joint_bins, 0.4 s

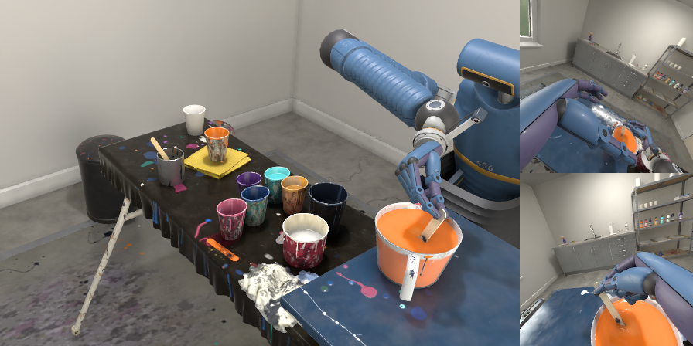R joints 148 11 -100 85 -129 46 -43, 914 276 288, 38 79 -49, 93 -31 21, 0, tips 17 41 143, 15 54 142, 7 35 69, -9 36 57. L joints 118 48 -13 104 65 -106 97, 685 412 514, 57 -72 -40, -77 -63 5, 116, tips 15 27 139, 23 -111 142, 6 -111 142, -11 -111 137. Torso joints 34. Camera 1629 625 809, -55 -65 -53, -78 63 3

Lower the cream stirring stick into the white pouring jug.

118 130 127 137 106 131 141 0 128 128 128 128 128 128 128 128 128 128 128 128 128 128 128 128 128 128 128 255 128 128 128 128 128 128 128 128 128 128 128 128 128
